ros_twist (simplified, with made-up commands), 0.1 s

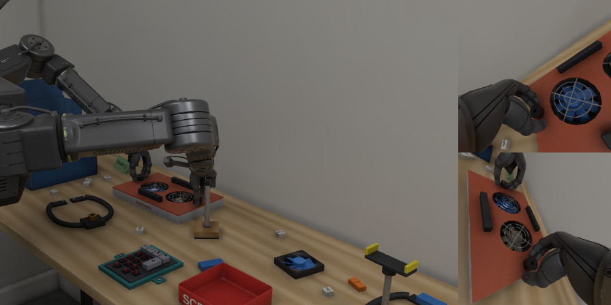R 588 -30 43, 0 -2 -100, 65 76 -1, 31, tips 13 18 105, 20 61 105, 5 61 106, -8 34 50, -18 34 46. L 542 201 44, -2 0 -100, -91 -40 1, 29, tips 13 -19 104, 20 -60 105, 4 -61 105, -9 -35 47, -18 -35 43. Base. Camera -202 -1167 629, 59 75 -31, 79 -61 3

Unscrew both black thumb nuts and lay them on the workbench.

right_twist: {linear: {x: 0.000, y: 0.000, z: 0.000}, angular: {x: 0.00, y: -0.05, z: -1.57}}
right_gripper: {position: 0.031}
right_thumb: {thumb_x: -0.011, thumb_y: 0.006, thumb_z: 0.000}
right_index: {index_x: 0.000, index_y: 0.000, index_z: 0.000}
right_middle: {middle_x: 0.000, middle_y: 0.000, middle_z: 0.000}
right_ring: {ring_x: 0.000, ring_y: 0.003, ring_z: 0.010}
right_little: {little_x: 0.000, little_y: 0.003, little_z: 0.014}
left_twist: {linear: {x: 0.001, y: 0.008, z: -0.001}, angular: {x: 0.01, y: -0.01, z: -1.98}}
left_gripper: {position: 0.030}
left_thumb: {thumb_x: 0.000, thumb_y: 0.000, thumb_z: 0.000}
left_index: {index_x: 0.000, index_y: 0.000, index_z: 0.000}
left_middle: {middle_x: 0.000, middle_y: 0.000, middle_z: 0.000}
left_ring: {ring_x: 0.000, ring_y: 0.000, ring_z: 0.000}
left_little: {little_x: 0.000, little_y: 0.000, little_z: 0.000}
cmd_vel: {linear: {x: 0.000, y: 0.000}, angular: {z: 0.00}}
